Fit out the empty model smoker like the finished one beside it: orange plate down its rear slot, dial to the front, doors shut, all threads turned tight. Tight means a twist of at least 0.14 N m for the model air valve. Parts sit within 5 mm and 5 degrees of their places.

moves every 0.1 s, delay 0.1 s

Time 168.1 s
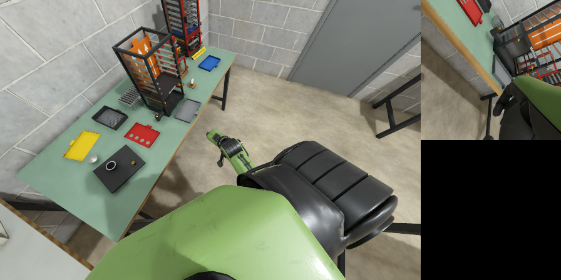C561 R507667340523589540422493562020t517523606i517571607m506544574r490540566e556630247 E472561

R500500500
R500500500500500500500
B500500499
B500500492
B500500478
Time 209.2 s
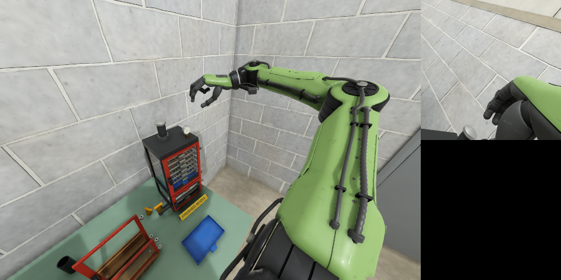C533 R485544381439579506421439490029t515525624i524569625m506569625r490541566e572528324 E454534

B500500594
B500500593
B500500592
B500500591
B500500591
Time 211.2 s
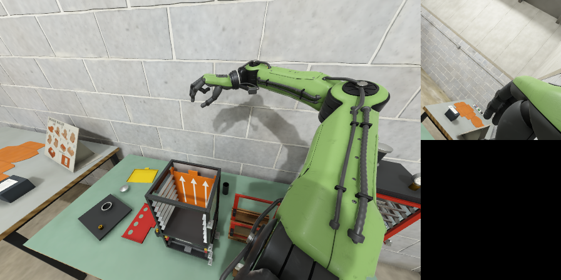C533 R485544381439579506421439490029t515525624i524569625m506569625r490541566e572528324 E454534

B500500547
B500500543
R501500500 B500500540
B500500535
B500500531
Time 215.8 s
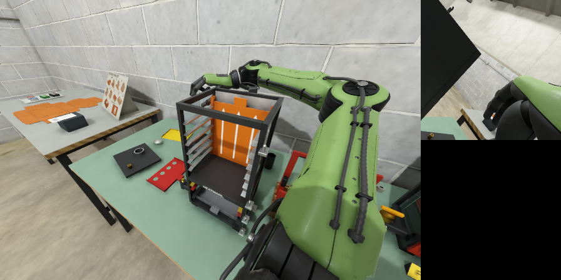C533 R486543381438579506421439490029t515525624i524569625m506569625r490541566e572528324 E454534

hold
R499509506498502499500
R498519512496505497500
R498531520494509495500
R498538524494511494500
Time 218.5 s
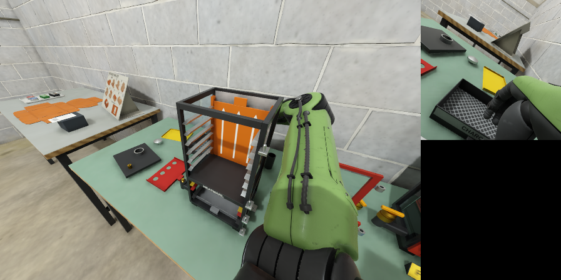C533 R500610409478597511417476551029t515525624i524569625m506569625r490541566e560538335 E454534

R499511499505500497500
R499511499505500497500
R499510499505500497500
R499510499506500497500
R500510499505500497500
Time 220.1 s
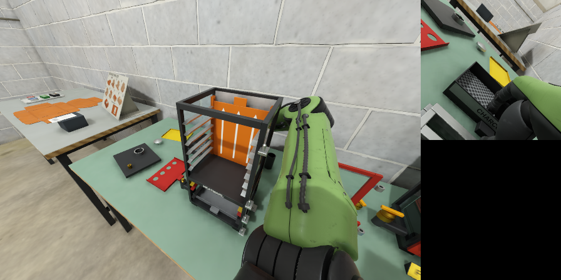C533 R500620409489596527415477547021t514529624i524565626m506565625r490541566e561540336 E454534

Rm500501500
Rt501503499i499497499m500497499
Rt502513496i499491498m499492497r500500498
Rt503522492i498486496m499487495r500500497
Rt503525490i498487495r500500497
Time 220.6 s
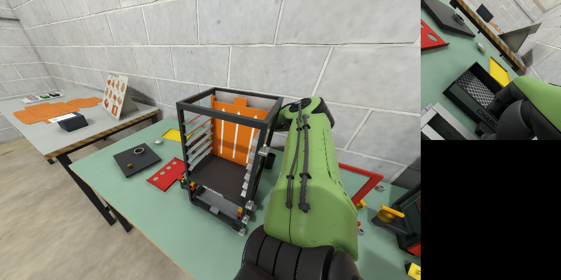C533 R500620409489596527415477547014t515533624i524561625m506562625r490541565e561540335 E454534

Rt503522492i498488496r500500497
Rt502517494i498491497m500492497r500500497
Rr500500497
Rr500500497
Rr500501497
hold
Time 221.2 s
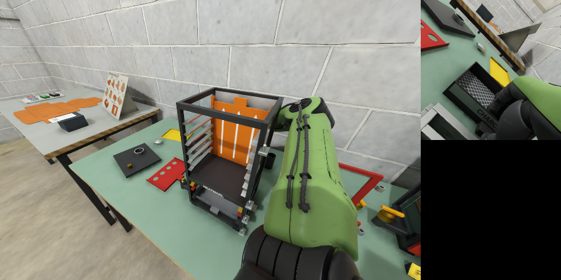C533 R500620408489596527415477547013t514533624i523561625m506562625r490541560e561540335 E454534

hold
R501500500r500501498
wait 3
Rr500497501
hold
Rr500497501
Rr500498502
hold
hold
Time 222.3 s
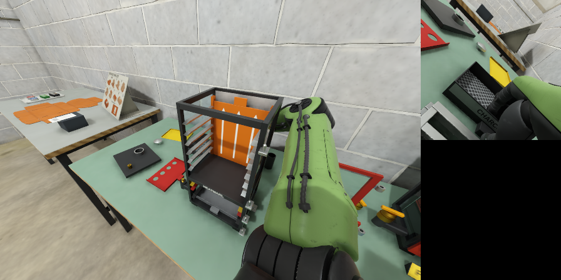C533 R500620409489596527415477547013t514533624i523561625m506562625r490538558e561540335 E454534

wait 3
R500496501497500502500
R500491501495500504500
R500486502493500505500
R501483502492500505500
R501483501492500505500
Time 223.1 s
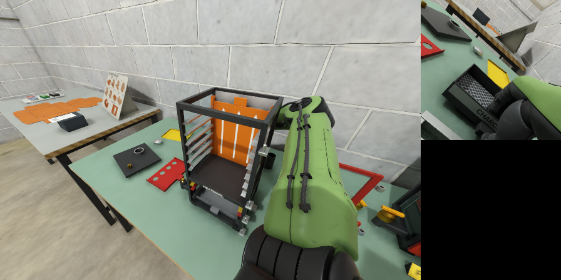C533 R500616409484597519416476549014t514533624i523562625m506562625r490538559e561540335 E454534

R501485500494500504500
R501491500497500503500
hold
hold
hold
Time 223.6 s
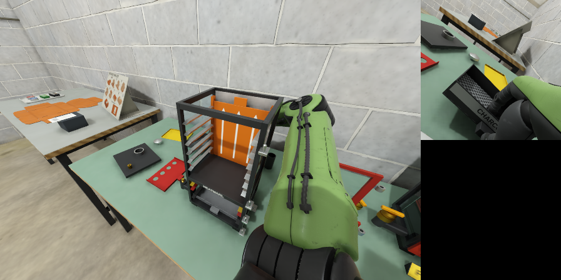C533 R500612409479597512417476551014t514534624i523562626m506562626r490538559e561539335 E454534

hold
hold
R499499499
hold
hold
R500498500
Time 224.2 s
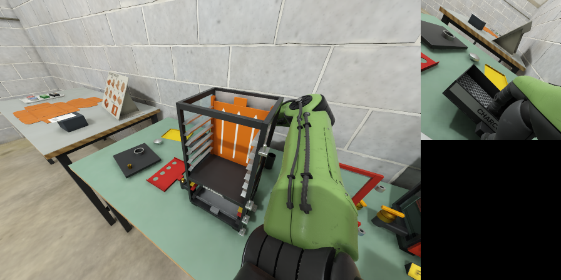C533 R500612409479597512417476551014t514534623i523562626m506562626r490538559e561538335 E454534

hold
hold
E505508
E518532
E535561
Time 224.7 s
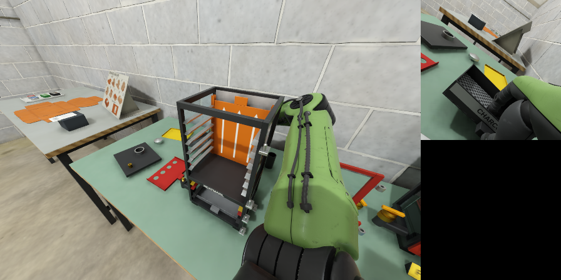C534 R501611409479597512418476551014t514534623i523562626m506562626r490538559e561538335 E455534

E547584
E547584
E535563
hold
hold
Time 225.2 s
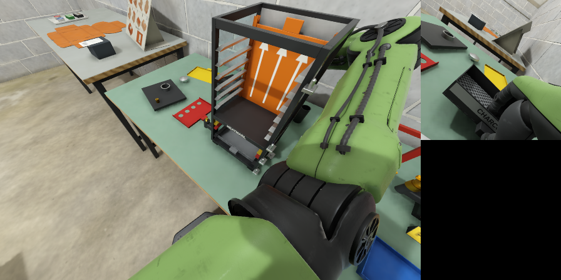C555 R538604408482597516430476567014t514534623i523562626m506562626r490538559e582531323 E466555

hold
hold
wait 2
R499500498502498500500
R499502496504496499500
R498503494507493499500
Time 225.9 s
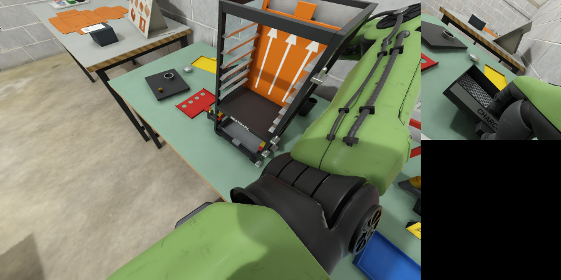C557 R542604408483597517430476568014t514534623i523562626m506562626r490538559e584530322 E467557

R497504494510492498500
R496504494511492498500
R495503494510492498500
R495502495508493499500
R497501496506495499500
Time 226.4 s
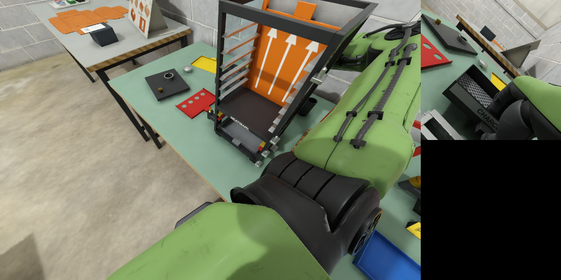C557 R540606405483594529421469554014t514534623i523562626m506562626r490538559e589535319 E467557

R498500498
hold
hold
hold
hold
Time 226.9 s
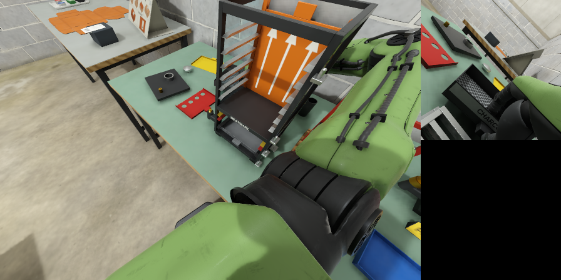C557 R539606404483593533419468549014t514534623i523562626m506563626r490538559e590537318 E467557

R500496500
R500492500e500494500
R500486499e501489500
R500481499e501483499
R500476499e501479499
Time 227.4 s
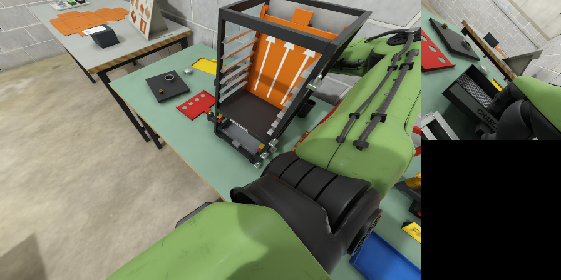C557 R539606405483593533419468549014t514534623i523562626m506563626r490538559e590538318 E467557

R499473499e500476500
R499469499e499474500
R500470499e500475500
R501473499e500477500
R501474498e501477500
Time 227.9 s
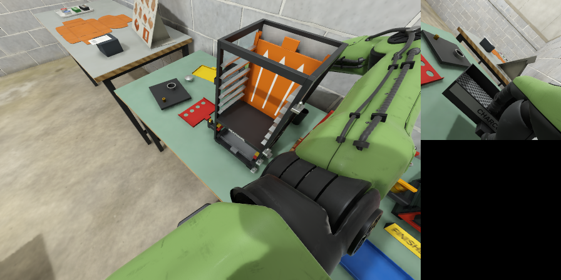C557 R539605405482593533419467548014t514534623i523562626m506563626r490538559e590537318 E467557

R500475498e501477500
R500474498e501477500
R500475498e501477500
R500475498e501477499
R500474498e500477500
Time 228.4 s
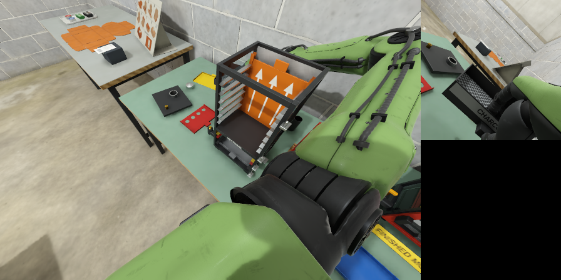C557 R539605405482593533419467548014t514534623i523562626m506563626r490538559e590537318 E467557

R500474498e501477500
R501473498e500477500
R500473498e501477500
R500474498e501477500
R500474498e501477500
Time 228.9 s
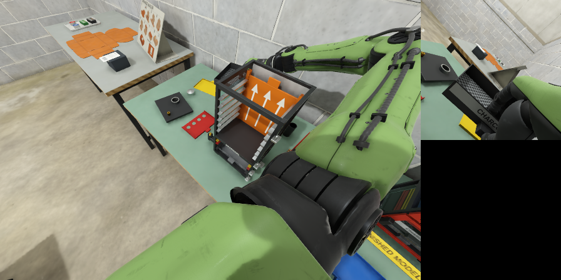C557 R539605405482593533419467548014t514534623i523562626m506563626r490538559e590537318 E467557

R501475498e501478500
R501475498e501478499
R500478498e501478499
R500481498e502480499
R500486498e501487499
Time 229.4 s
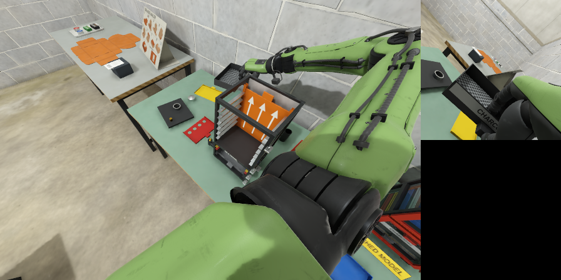C557 R539605405483593533419467548014t514534623i523562626m506563626r490538559e590537318 E467557

R500492499
hold
hold
hold
hold
R492491496501496501500
